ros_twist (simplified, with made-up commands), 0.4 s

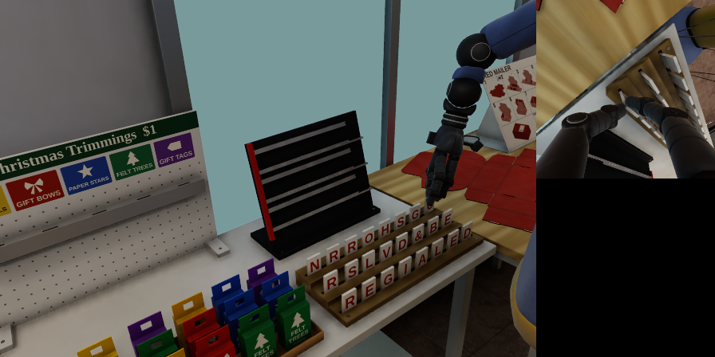R 545 -451 78, 6 33 -94, -63 74 22, 22, tips 0 -9 175, 15 8 176, -15 63 178. Camera 77 490 627, 69 -58 -43, -67 -74 -9

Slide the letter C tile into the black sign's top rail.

twist: {linear: {x: 0.064, y: -0.015, z: 0.184}, angular: {x: 0.10, y: 0.10, z: -0.04}}
gripper: {position: 0.008}
thumb: {thumb_x: 0.000, thumb_y: 0.000, thumb_z: 0.000}
index: {index_x: 0.000, index_y: 0.000, index_z: 0.000}
middle: {middle_x: 0.000, middle_y: 0.000, middle_z: 0.000}
